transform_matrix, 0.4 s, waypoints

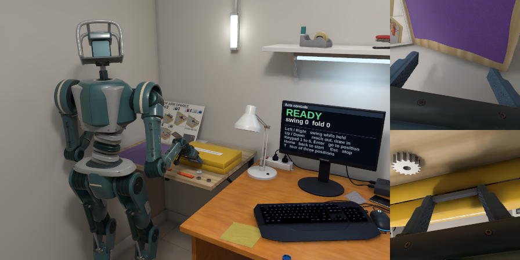R 349 -339 55, 67 -21 -72, 29 96 0, 70. L 427 196 146, 56 -11 -82, -71 45 -54, 110. Base. Camera -1352 -874 813, 91 28 -31, 29 -96 -2
right matrix: -0.686 0.290 0.667 0.349 0.205 0.957 -0.205 -0.339 -0.698 -0.004 -0.716 0.055; gripper: 0.070
left matrix: -0.430 -0.711 0.556 0.427 -0.887 0.448 -0.113 0.196 -0.169 -0.541 -0.824 0.146; gripper: 0.110
base: 0.000 0.000 0.000

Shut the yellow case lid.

right matrix: -0.696 0.281 0.661 0.350 0.210 0.960 -0.188 -0.337 -0.687 0.008 -0.727 0.049; gripper: 0.085
left matrix: -0.431 -0.711 0.556 0.428 -0.887 0.448 -0.113 0.196 -0.168 -0.542 -0.824 0.146
